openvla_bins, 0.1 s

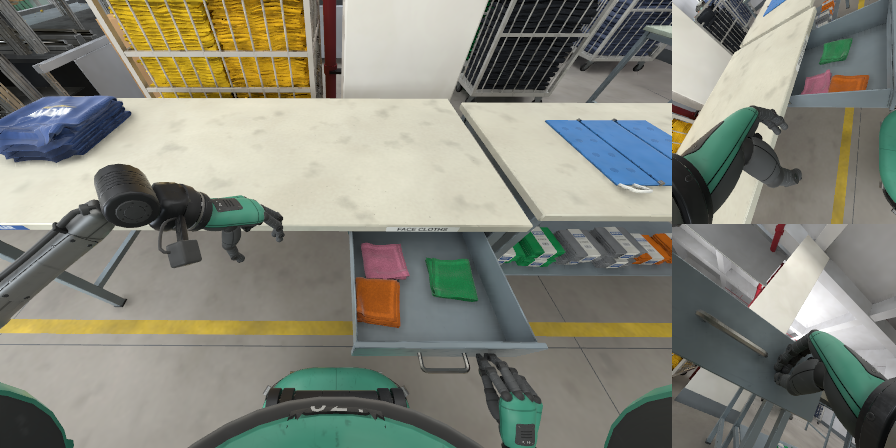R 329 307 499, 0 -52 86, 0 -86 -52, 1, tips 15 38 125, 23 53 125, 6 55 125, -9 40 66, -21 39 60. L -156 43 451, 0 62 78, -76 51 -40, 67, tips 15 -6 124, 24 -88 125, 6 -88 125, -10 -40 66, -21 -39 60. Base. Head 0 45. Camera 1283, 0 -61 -79

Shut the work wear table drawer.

129 124 131 128 128 128 8 128 128 128 128 129 128 128 128 128 128 128 128 128 128 128 128 128 128 128 128 128 178 128 128 128 128 128 128 128 128 128 128 128 128 128 128 128 128 128 128 128 128
